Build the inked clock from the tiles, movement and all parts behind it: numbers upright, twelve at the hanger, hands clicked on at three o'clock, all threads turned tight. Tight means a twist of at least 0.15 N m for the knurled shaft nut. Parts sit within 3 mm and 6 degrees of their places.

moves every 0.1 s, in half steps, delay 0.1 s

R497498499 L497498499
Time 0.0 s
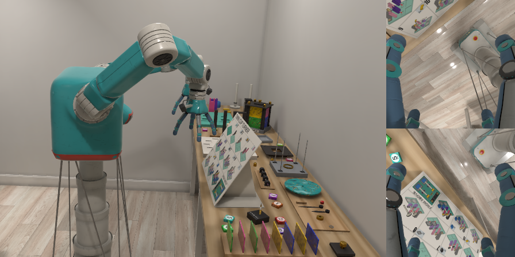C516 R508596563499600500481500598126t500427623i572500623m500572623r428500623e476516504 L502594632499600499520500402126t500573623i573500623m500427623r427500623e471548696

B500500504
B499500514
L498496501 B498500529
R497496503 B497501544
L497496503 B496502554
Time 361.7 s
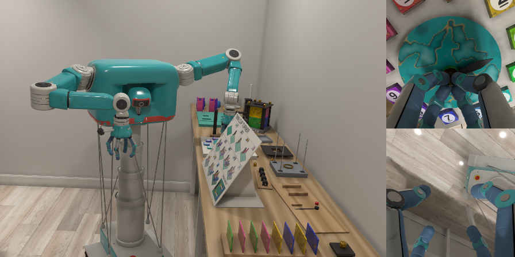C516 R434634594500600500516500599067t500460623i541500623m500540623r460500623e363575587 L555646715500600500534500406007t500511624i512500624m500491623r490500623e556548772

hold
L500498500
Lm500500501
Lt500510501i523500506m500496495r476500506
Lt500518496i573500494m500492488r427500495
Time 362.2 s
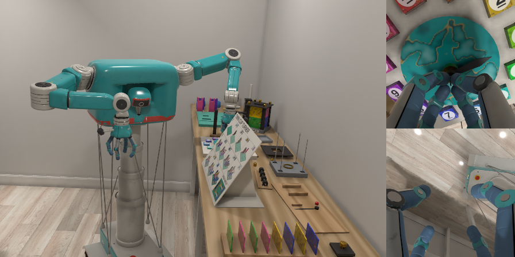C516 R434634594500600500516500599067t500460623i541500623m500540623r460500623e362575587 L555645715500600500534500406007t500510623i511500624m500490623r489500623e556547773

Lt500518491i583500483m500492489r417500484
Lt500513488
hold
Lt500499496i512500491
hold
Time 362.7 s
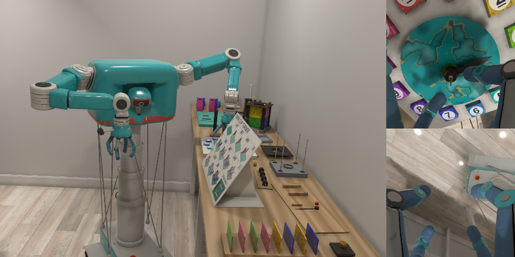C516 R434634594500600500516500599067t500460623i541500623m500540623r460500623e362575587 L555645715500600500534500406033t500529612i592500612m500483611r408500612e556547773

Lt500496500
Lt500495499
Lt500494500
Lt500496498m500503498
Lt500493496i497500503m500511493r502500501
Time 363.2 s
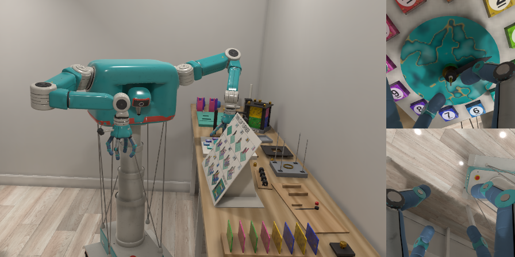C516 R434634594500600500516500599067t500460623i541500623m500540623r460500623e362575587 L555645715500600500534500406028t500523611i596500608m500482611r404500609e556547773

Lt500499499i500500501m500501499r500500499
Lt500495498i497500502m500507496r502500501
Lt500500502i501500499m500494503r498500499
Li502500498m500495503r499500500
Lt500501502i502500498r499500499
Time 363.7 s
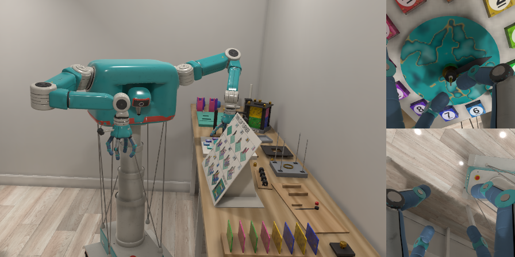C516 R434634594500600500516500599067t500460623i541500623m500540623r460500623e363575587 L555645715500600500534500406017t500518609i593500611m500487608r404500609e556547773

Li503500497
Li503500497
L501494502t500502500i503500497m500497500r497500498
L503476501r497500497
L509452501500498500500
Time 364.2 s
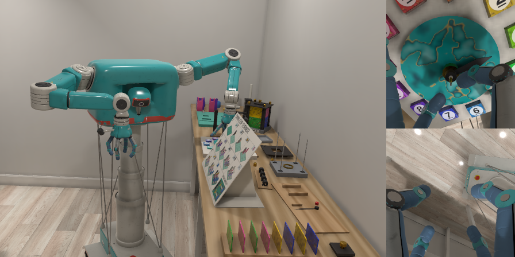C516 R434634594500600500516500599067t500460623i541500623m500540623r460500623e362575587 L556644715500600500534500406024t500519611i593500611m500482611r406500610e555547774

L532432501500490500500
L558420502500484500500
L580422503500478500500
L591428503502476499500
L595430503502476499500
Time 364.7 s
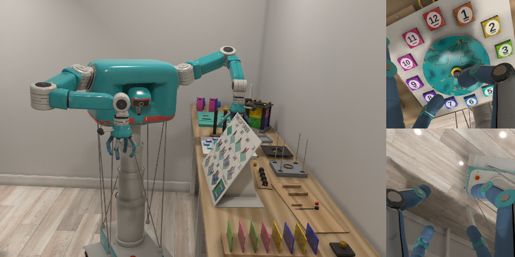C516 R434634594500600500516500599067t500460623i541500623m500540623r460500623e363575587 L569626716500600500546500411027t500520611i593500612m500480611r404500608e550545779

L594430502500476500500
L591430503500474500500
L586434502501476497500
L571446502501482497500
L550462503500486500500
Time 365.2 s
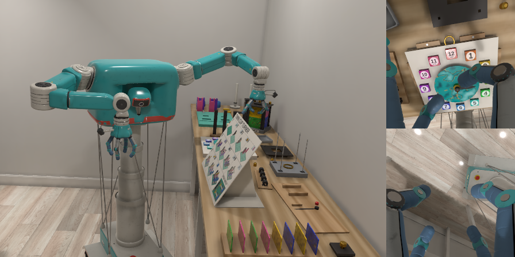C516 R434634594500600500516500599067t500460623i541500623m500540623r460500623e362575587 L594608716500600500565500424027t500520611i593500612m500480611r404500608e554544775

L525478504500492500500
L507492502
hold
hold
hold
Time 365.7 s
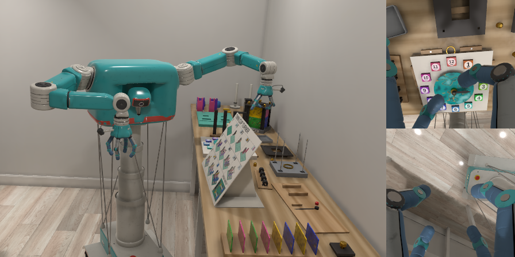C516 R434634594500600500516500599067t500460623i541500623m500540623r460500623e362575587 L598604717500600500568500427027t500520611i593500612m500480611r404500608e555544773

B506500495
B517500486
B528499473
L504500488 B538499462
R499500496 B548499454
